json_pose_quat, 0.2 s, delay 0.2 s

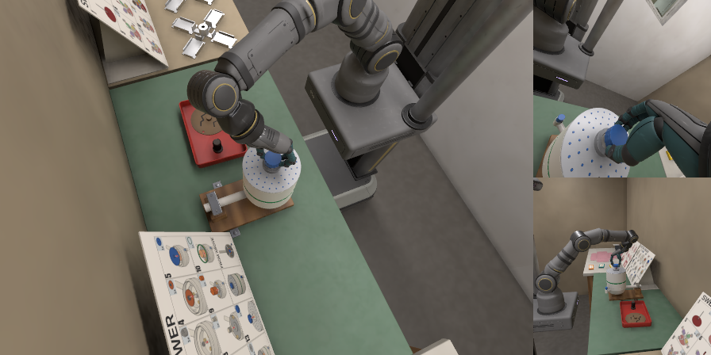R 428 204 227, 0 0 -100, -80 59 0, 27, tips 13 19 104, 20 58 105, 5 59 105. Base. Camera 575 450 804, -19 -33 -92, -93 37 5
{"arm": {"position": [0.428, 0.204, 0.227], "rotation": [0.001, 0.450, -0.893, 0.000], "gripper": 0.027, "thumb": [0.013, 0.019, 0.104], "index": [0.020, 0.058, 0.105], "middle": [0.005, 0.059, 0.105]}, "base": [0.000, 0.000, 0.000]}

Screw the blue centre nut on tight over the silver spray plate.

{"arm": {"position": [0.428, 0.204, 0.224], "rotation": [0.004, 0.450, -0.893, -0.002], "gripper": 0.012, "thumb": [0.014, 0.039, 0.098], "index": [0.018, 0.046, 0.103], "middle": [0.005, 0.048, 0.102]}}
